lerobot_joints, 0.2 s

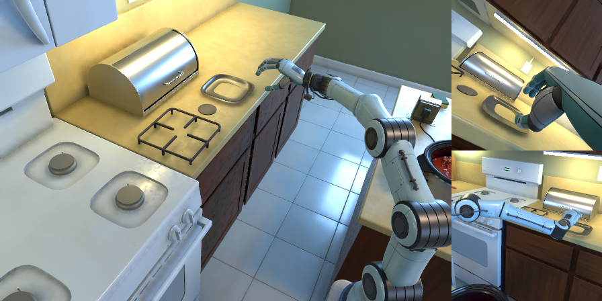R joints -35 6 56 45 100 59 -110, 787 648 99, -3 79 -62, -2 62 79, 55, tips 18 19 148, 25 91 149, 5 92 149, -15 92 144, -33 94 130. Camera -447 221 838, 68 32 -66, 47 -88 6
{"j1.pos": -34.9, "j2.pos": 6.4, "j3.pos": 56.2, "j4.pos": 45.2, "j5.pos": 99.9, "j6.pos": 58.7, "j7.pos": -110.2, "grip.pos": 48, "thumb_x.pos": 18.0, "thumb_y.pos": 19.2, "thumb_z.pos": 148.0, "index_x.pos": 25.3, "index_y.pos": 91.5, "index_z.pos": 149.1, "middle_x.pos": 5.1, "middle_y.pos": 92.1, "middle_z.pos": 149.0, "ring_x.pos": -15.1, "ring_y.pos": 92.1, "ring_z.pos": 144.3, "little_x.pos": -33.1, "little_y.pos": 94.0, "little_z.pos": 130.0}

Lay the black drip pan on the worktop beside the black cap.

{"done": true}
